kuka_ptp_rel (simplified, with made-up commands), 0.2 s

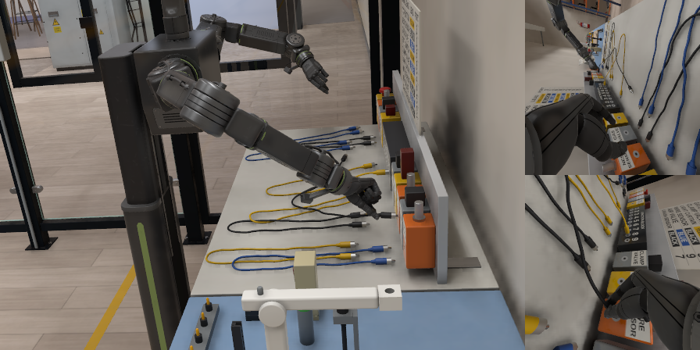R joints 105 65 -143 105 -8 -9 50, 538 -308 64, 56 -23 -80, 40 92 2, 0, tips 8 33 106, 15 42 105, 5 37 53, -8 36 47, -18 35 43. L joints 69 102 -85 102 147 -48 -133, 422 444 173, 65 -2 -76, 0 100 -3, 19, tips 13 -18 104, 13 -61 105, 5 -37 62, -8 -34 56, -18 -33 50. Torso joints 782. Base. Camera 476 -1630 721, -13 92 -38, 99 10 -10

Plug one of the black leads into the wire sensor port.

R: PTP_REL {A1 -0.96, A2 -1.31, A3 1.06, A4 -2.06, A5 0.34, A6 0.91, A7 0.46}
L: PTP_REL {A1 -0.02, A2 -0.14, A3 0.03, A4 -0.12, A5 -0.05, A6 -0.01, A7 0.07}
